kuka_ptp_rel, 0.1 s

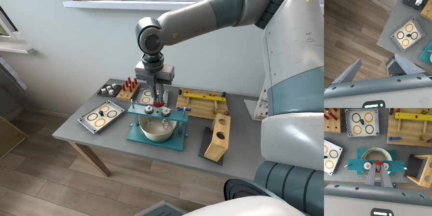R joints 125 34 -111 122 -75 81 -59, 513 -166 230, 13 -12 -98, -64 -77 1, 16. L joints 118 44 -105 72 -73 100 -152, 679 388 311, 0 0 -100, 0 -100 0, 128. Torso joints 639. Base. Head -22 44. Camera 132 -29 568, 66 -27 -70, -37 -93 0

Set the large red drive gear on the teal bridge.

R: PTP_REL {A1 -0.49, A2 -0.12, A3 -0.20, A4 0.33, A5 -0.65, A6 -0.32, A7 0.54}
R: GRIP(7.2)
L: PTP_REL {A1 0.01, A2 0.04, A3 0.00, A4 0.05, A5 0.00, A6 -0.01, A7 0.01}
